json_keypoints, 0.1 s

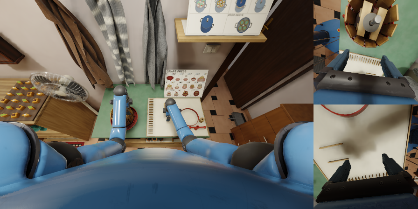R 482 -99 101, 0 0 -100, -100 1 0, 94. L 480 223 249, 1 -1 -100, 100 8 0, 94. Base. Head 0 61. Camera 96 2 990, 49 0 -87, 0 -100 0
{"right": {"points": [481.8, -98.6, 221.2, 538.7, -99.4, 101.2, 424.8, -97.8, 101.3]}, "left": {"points": [478.9, 223.5, 368.9, 536.3, 227.2, 249.2, 422.8, 218.5, 248.6]}, "base": [0.0, 0.0, 0.000], "head": [0.001, 1.060]}

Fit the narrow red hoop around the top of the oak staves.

{"right": {"points": [481.8, -99.8, 221.1, 538.6, -100.4, 101.1, 424.7, -98.8, 101.2]}, "left": {"points": [478.9, 222.3, 369.3, 536.2, 226.1, 249.5, 422.8, 217.1, 249.0]}, "base": [0.3, -54.4, 0.002]}
